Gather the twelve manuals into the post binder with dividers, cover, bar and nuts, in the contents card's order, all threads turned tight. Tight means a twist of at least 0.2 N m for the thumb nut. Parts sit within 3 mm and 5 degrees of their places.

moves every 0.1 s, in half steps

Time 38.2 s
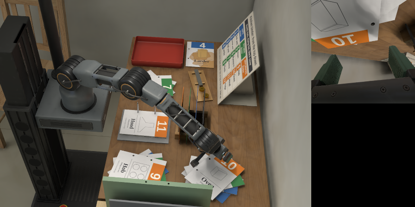C546 R567843514537585537429500571094e479764534

B539500500
B527500500
B515500500
hold
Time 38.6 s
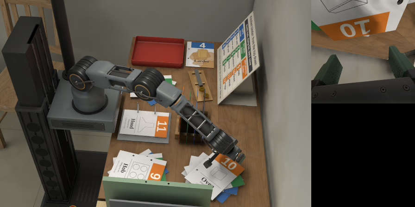C546 R577843513537585537429500570094e491764533

hold
hold
hold
R506508506499500502500
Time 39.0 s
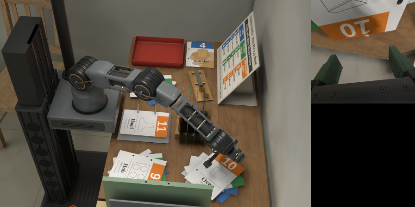C546 R577843513537585537429500571094e491764533

R512516515498500503500
R522532529495500504500
R528544537494500506500
R526548533494500506500
